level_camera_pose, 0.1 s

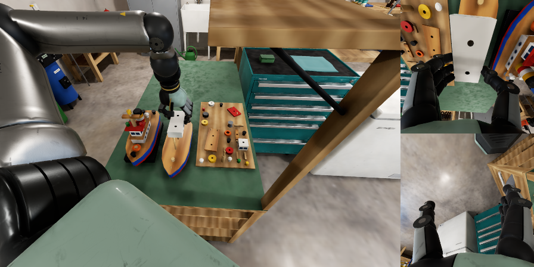R 509 332 -19, 0 100 0, -84 -1 54, 126, tips 0 -75 145, 23 74 147, 0 74 147, -23 74 147. L -89 417 462, 3 99 16, -100 2 5, 49, tips 0 35 145, 23 -32 147, 0 -32 146, -23 -32 146. Base. Head 33 48. Camera 1466, 0 75 66, 100 0 0
R627583245500600500416499554126t500500500i500500500m500500500r500500500 L478604366503599516400502505049t500500500i500500500m500500500r500500500 B500500500 E500500

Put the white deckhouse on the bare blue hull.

R627583245500600501416499554126 L478605366503599516400502505034t500482496i500510498m500510498r500510498
